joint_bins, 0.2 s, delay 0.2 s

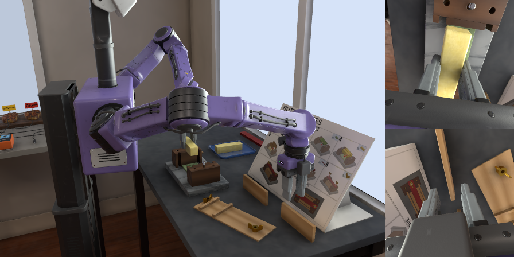R joints 125 44 39 82 95 84 -108, 572 -342 107, 0 0 -100, -97 -26 0, 36. L joints 134 22 63 128 -39 -74 29, 316 31 137, 0 1 -100, 98 19 0, 31. Torso joints 728. Base. Camera 163 -1246 651, 13 93 -33, 99 -14 -3

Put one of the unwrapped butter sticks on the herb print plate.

128 128 128 128 128 128 128 98 128 127 128 127 127 129 128 81 128 128 128 128
